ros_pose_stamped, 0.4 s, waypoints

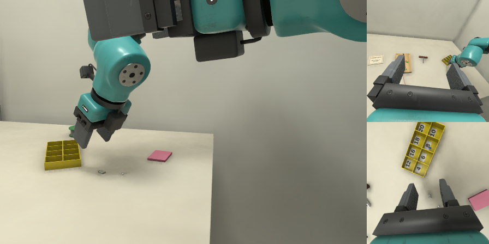R 744 -4 77, 50 -17 -85, -31 -95 1, 50. L 507 260 296, 98 -7 -17, -7 -100 4, 94. Camera 374 527 274, 29 -92 -25, -95 -31 3
right_pose: {position: {x: 0.7444, y: -0.0043, z: 0.0766}, orientation: {x: 0.950, y: -0.151, z: 0.268, w: 0.047}}
right_gripper: {position: 0.0498}
left_pose: {position: {x: 0.5067, y: 0.2605, z: 0.2964}, orientation: {x: 0.765, y: -0.012, z: 0.643, w: 0.038}}
left_gripper: {position: 0.0940}

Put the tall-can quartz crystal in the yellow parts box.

right_pose: {position: {x: 0.7206, y: 0.0090, z: 0.0586}, orientation: {x: 0.959, y: -0.100, z: 0.264, w: 0.030}}
left_pose: {position: {x: 0.5067, y: 0.2603, z: 0.2963}, orientation: {x: 0.765, y: -0.012, z: 0.643, w: 0.038}}
